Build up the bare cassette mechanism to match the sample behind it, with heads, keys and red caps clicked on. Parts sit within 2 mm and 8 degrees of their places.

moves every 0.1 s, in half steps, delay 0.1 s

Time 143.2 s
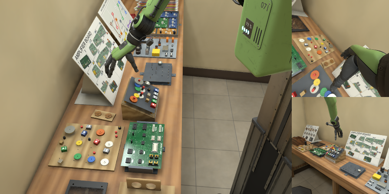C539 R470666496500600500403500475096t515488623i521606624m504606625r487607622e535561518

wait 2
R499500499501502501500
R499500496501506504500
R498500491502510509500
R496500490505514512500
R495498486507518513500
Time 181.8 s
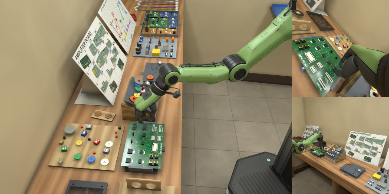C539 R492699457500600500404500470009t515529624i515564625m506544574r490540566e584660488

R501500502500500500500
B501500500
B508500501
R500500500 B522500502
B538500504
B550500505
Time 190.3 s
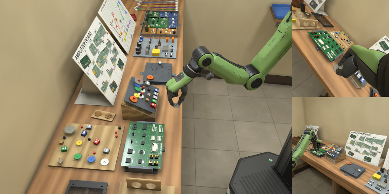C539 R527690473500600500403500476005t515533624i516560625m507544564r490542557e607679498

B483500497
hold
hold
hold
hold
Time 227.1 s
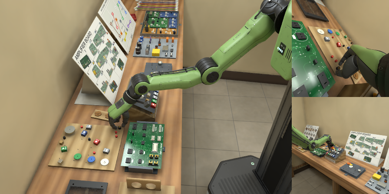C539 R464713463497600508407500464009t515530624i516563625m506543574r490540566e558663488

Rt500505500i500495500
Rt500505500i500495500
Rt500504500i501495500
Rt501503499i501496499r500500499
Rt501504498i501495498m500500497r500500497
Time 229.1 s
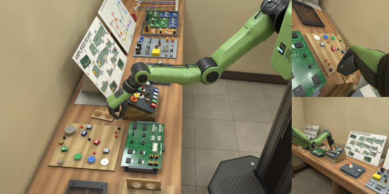C539 R464696466496600508406499466000t515540624i517553625m507543571r490540563e557662489

Rt500503499i500496499m500500501
Rt501506498i501493498m500500497r500500498
R500500500i501494498r500500497
Rm500500497 B498500500
Rm500500497r500500497 B490500499
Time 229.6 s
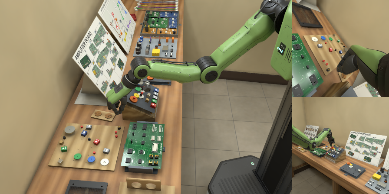C539 R464695466497600508406500466000t515541625i517551626m507543572r490540564e557662490

Rr500501498 B476500499
Rt501505498r500501498 B461500499
Rm500500499 B448500499
Ri501496499 B440500498
Rt501504499 B437500497
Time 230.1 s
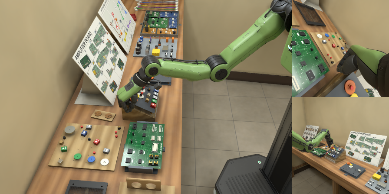C539 R481695471497600508406500467000t515541624i517552625m507543569r490541561e577662494

B440500497
B445500497
Rt500504498 B455500498
B468500498
B484500499
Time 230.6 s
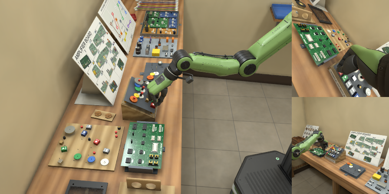C539 R509695478497600508405499468000t515540624i517551626m507543569r490541561e603662500

hold
hold
hold
hold
hold
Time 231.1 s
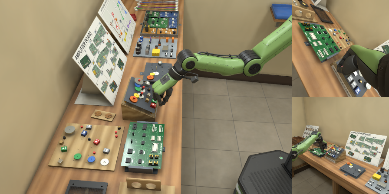C539 R510696479497600508405500468000t515540624i517551626m507543569r490541561e604662500

hold
hold
hold
Ri501497499
hold
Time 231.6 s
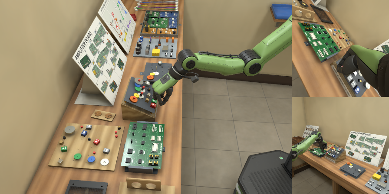C539 R510695479497600508405500468000t515540624i517551626m507543569r490541561e604662501

R500494503i500497499
R500480511500504500500
R501466528500508500500i500497499
R504460554500516500500
R506462578500522500500
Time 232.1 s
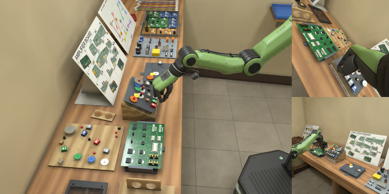C539 R510692482497600508405500470000t515540624i517551626m507543569r490541561e603662502

R507470596500528500500
R508476607501532499500
R508482613500536497500
R506486614500538500500
R509492614500538500500
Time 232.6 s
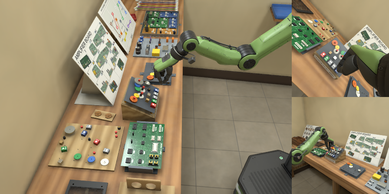C539 R513684508500600508400500499000t515540624i517551626m507543569r490541561e604663518

R509496614500538500500
R508500616501538499500t500503499
R508504616501538499500
R508506616500538500500
R509510614501536501500
